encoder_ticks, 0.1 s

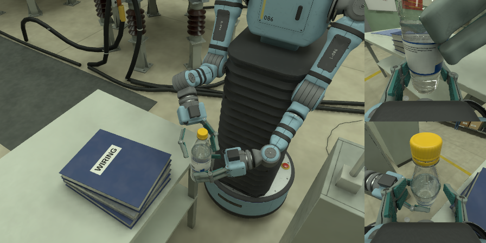R joints 22 -4 90 36 -73 -46, 532 -47 136, 54 61 -57, 75 -67 0, 85. L joints 29 -8 38 87 -46 -110, 541 -45 58, 56 -80 -21, -82 -58 0, 62. Torso joints 304. Camera 1038 209 804, -61 -39 -69, -54 84 0
2295,2000,3073,2454,1218,1521,85,2375,1952,2478,3039,1520,793,62,304

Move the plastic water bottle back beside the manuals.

2305,1981,3034,2437,1245,1510,85,2372,1952,2484,3037,1518,796,50,304
